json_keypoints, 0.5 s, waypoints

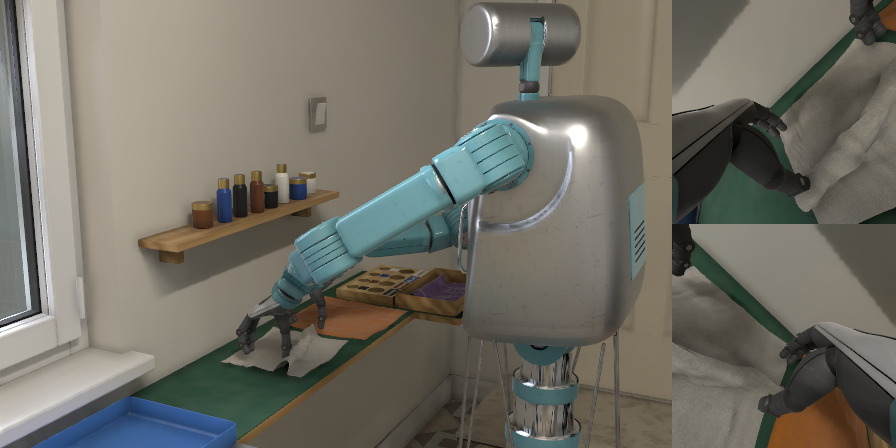R 582 -69 45, 0 0 -100, 100 -1 0, 64, tips 15 7 125, 21 86 126, 4 85 125. L 564 128 42, 0 0 -100, -100 0 0, 75, tips 15 -2 124, 21 -93 125, 4 -93 125. Base. Camera -347 1523 678, 46 -86 -21, -88 -47 -1
{"right": {"points": [582.2, -68.1, 165.5, 540.5, -68.4, 45.4, 624.0, -68.9, 45.5], "thumb": [15.2, 7.0, 124.7], "index": [20.9, 86.0, 125.7], "middle": [4.2, 84.9, 125.3]}, "left": {"points": [564.6, 127.8, 162.4, 516.4, 127.8, 42.6, 611.8, 127.4, 42.2], "thumb": [15.0, -2.4, 124.3], "index": [21.1, -92.9, 125.1], "middle": [4.2, -92.6, 125.1]}, "base": [0.0, 0.0, 0.000]}

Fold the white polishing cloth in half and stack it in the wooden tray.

{"right": {"points": [579.5, -69.5, 159.5, 550.8, -69.1, 39.4, 609.1, -69.0, 39.6], "thumb": [15.3, 17.2, 124.7], "index": [20.9, 71.6, 125.8], "middle": [4.2, 71.4, 125.4]}, "left": {"points": [557.7, 127.2, 160.6, 514.5, 127.3, 40.8, 599.6, 126.9, 40.4], "thumb": [14.9, -5.7, 124.3], "index": [21.1, -88.2, 126.2], "middle": [4.2, -88.7, 125.0]}, "base": [0.0, -0.1, 0.000]}
